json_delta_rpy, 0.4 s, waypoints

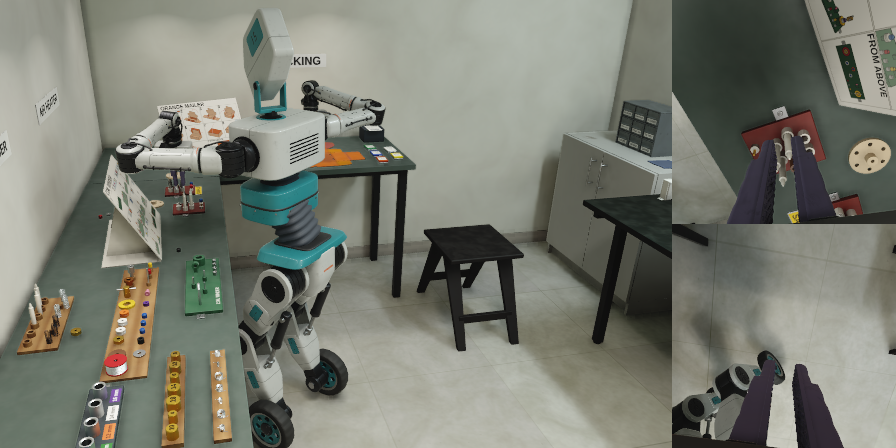R 242 -498 182, -6 6 -100, -70 -71 0, 19. L 470 63 149, 13 -19 -97, 84 55 0, 16. Base. Camera -1164 1577 899, 48 -78 -39, -85 -53 1

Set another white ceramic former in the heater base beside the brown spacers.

{"right": {"position": {"x": 0.1, "y": 0.2, "z": 0.2}, "rotation": {"roll": -0.1, "pitch": 0.0, "yaw": 0.0}}, "left": {"position": {"x": -87.7, "y": 125.6, "z": 1.1}, "rotation": {"roll": 3.4, "pitch": 2.6, "yaw": -8.1}, "grip": 0.20}}
